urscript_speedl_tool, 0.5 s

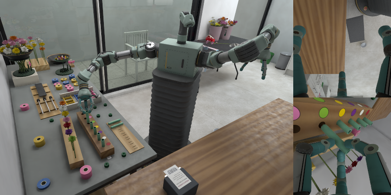R -349 721 1011, 24 64 -73, 21 -77 -60, 21, tips 0 -25 147, 14 5 146, -14 5 146. L 699 453 1122, 0 100 0, -90 0 44, 142, tips 0 82 147, 71 -41 147, -71 -41 147. Base. Camera 858, 2 51 86, 100 -4 0

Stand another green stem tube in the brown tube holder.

speedl(in_tool([0.000, -0.043, 0.034, 0.00, 0.00, 0.00]), a=5) # right
rq_move(244) # right
set_thumb([0.000, 0.000, 0.000]) # right
set_index([0.000, 0.000, 0.000]) # right
set_middle([0.000, 0.000, 0.000]) # right
speedl(in_tool([0.000, 0.000, 0.000, 0.00, 0.00, 0.00]), a=5) # left
rq_move(0) # left
set_thumb([0.000, 0.000, 0.000]) # left
set_index([0.000, 0.000, 0.000]) # left
set_middle([0.000, 0.000, 0.000]) # left
set_base([0.000, 0.000, 0.000])
